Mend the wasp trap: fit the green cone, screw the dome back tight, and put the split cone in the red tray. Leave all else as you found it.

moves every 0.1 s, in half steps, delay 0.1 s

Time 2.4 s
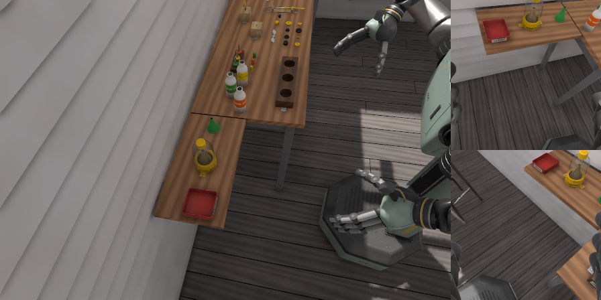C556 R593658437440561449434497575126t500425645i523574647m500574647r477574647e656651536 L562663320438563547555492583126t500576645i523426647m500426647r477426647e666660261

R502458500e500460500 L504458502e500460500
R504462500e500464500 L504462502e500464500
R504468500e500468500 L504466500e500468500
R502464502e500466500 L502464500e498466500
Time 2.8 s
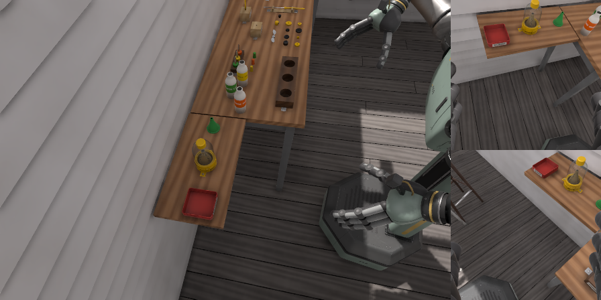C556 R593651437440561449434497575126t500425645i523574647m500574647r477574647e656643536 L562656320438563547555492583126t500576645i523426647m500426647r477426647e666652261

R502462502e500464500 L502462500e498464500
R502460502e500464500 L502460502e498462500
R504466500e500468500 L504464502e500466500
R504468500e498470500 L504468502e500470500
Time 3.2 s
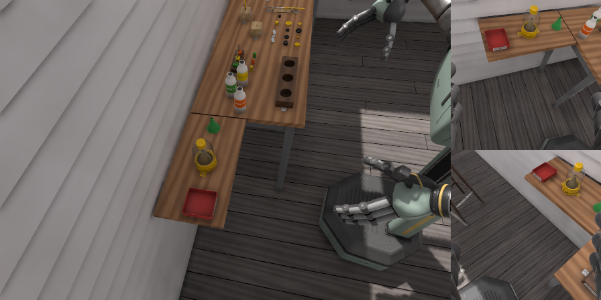C556 R593642437440561449434497575126t500425645i523574647m500574647r477574647e656635536 L562647320438563547555492583126t500576645i523426647m500426647r477426647e666644261

R504466500e498468500 L502466500e500468500
R502468502e500468502 L502466500e500468500
R502466502e500466502 L504464500e500464500
R504458502e500460500 L504458502e500460500
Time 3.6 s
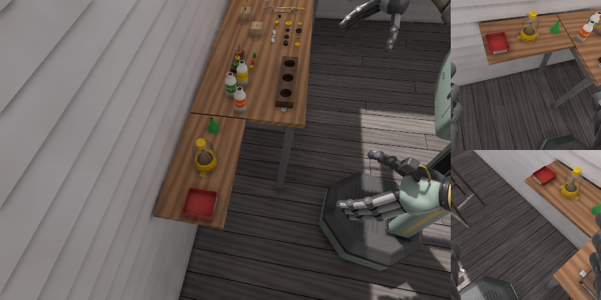C556 R593635437440561449434497575126t500425645i523574647m500574647r477574647e655628536 L562640319438563547555492583126t500576645i523426647m500426647r477426647e666637261

R504456500e500460500 L502456502e498458498
R504462500e500464500 L502460502e498462500
R502466502e500468500 L502466502e500468500
R502470502e500472502 L504472500e500472500
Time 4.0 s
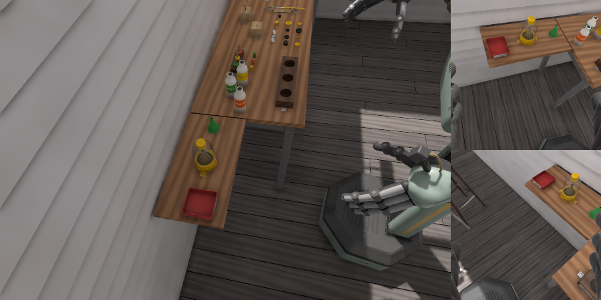C556 R593627437440561449434497575126t500425645i523574647m500574647r477574647e655620536 L562632320438563547555492583126t500576645i523426647m500426647r477426647e666628261

R502464502e500466500 L504464500e500466500
R504464500e500464500 L504462500e500464500
R504464500e500464500 L504462502e500464500
R504464500e500466500 L502464502e498464498
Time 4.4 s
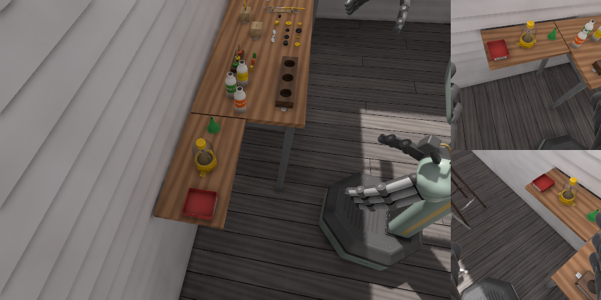C556 R593620437440561449434497575126t500425645i523574647m500574647r477574647e656612536 L562625319438563547555492583126t500576645i523426647m500426647r477426647e666621261

R502468502e500468502 L502468502e500468500
R502478502e502474504 L504476500e504472500
R504486502 L504484500e504482500
R504492500 Le502492500
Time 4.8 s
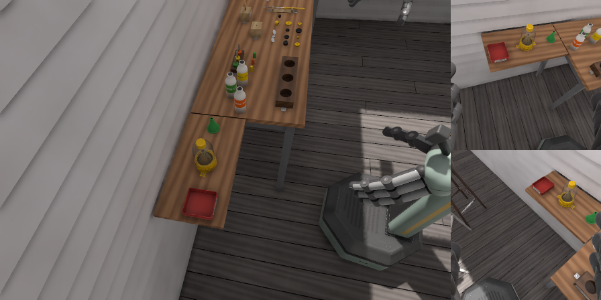C556 R593614437440561449434497575126t500425645i523574647m500574647r477574647e656606536 L562619319438563547555492583126t500576645i523426647m500426647r477426647e666614261

R504496500
L502496502
hold
hold
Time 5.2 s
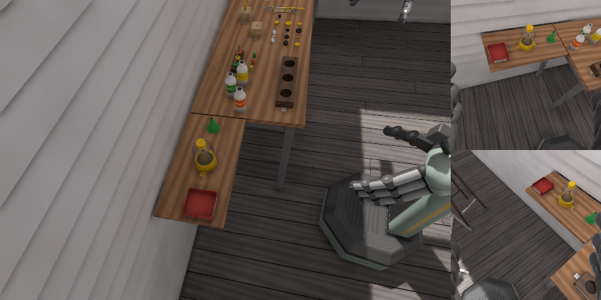C556 R593614437440561449434497575126t500425645i523574647m500574647r477574647e656605536 L562619319438563547555492583126t500576645i523426647m500426647r477426647e667613262

hold
B504502501
B512508503
B522514505
B532520507
